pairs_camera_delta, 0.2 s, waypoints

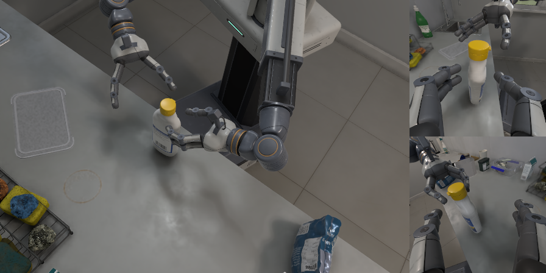R -153 -107 928, 31 95 -3, -94 30 -18, 126, tips 0 -75 146, 12 74 147, -12 74 147. L -57 -35 920, -81 -29 50, 55 -67 51, 59, tips 0 38 145, 12 -38 147, -12 -38 147. Camera 1780, 13 -53 -84

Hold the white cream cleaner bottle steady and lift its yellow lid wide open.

R: position x=+3 y=+5 z=+3 rotation rx=-1.7 ry=+5.0 rz=+1.9 thumb thumb_x=+0 thumb_y=+0 thumb_z=+0 index index_x=+0 index_y=+0 index_z=+0 middle middle_x=+0 middle_y=+0 middle_z=+0 | L: position x=-24 y=-10 z=+12 rotation rx=-1.0 ry=+1.8 rz=-0.1 grip=-9 thumb thumb_x=+0 thumb_y=-5 thumb_z=+0 index index_x=+0 index_y=+5 index_z=+0 middle middle_x=+0 middle_y=+5 middle_z=+0
